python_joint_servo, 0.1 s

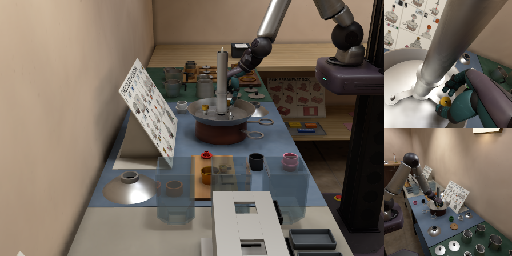R joints 3 36 21 119 -112 26 140, 524 97 120, 5 14 -99, 94 -35 0, 28, tips 22 25 125, 24 68 125, 6 68 126, -10 40 66, -22 39 60. Torso joints 689. Base. Camera 658 1598 642, 0 -92 -39, -100 0 -1
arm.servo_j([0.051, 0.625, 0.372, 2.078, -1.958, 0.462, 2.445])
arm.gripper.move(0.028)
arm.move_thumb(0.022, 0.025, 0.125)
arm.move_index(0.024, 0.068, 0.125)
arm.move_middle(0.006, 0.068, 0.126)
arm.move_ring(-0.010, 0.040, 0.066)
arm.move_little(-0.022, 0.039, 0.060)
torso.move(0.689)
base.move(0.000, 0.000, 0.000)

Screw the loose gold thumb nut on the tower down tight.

arm.servo_j([0.050, 0.615, 0.370, 2.092, -1.975, 0.451, 2.419])
arm.gripper.move(0.012)
arm.move_thumb(0.015, 0.032, 0.123)
arm.move_index(0.024, 0.067, 0.125)
arm.move_middle(0.006, 0.069, 0.125)
arm.move_little(-0.021, 0.039, 0.059)
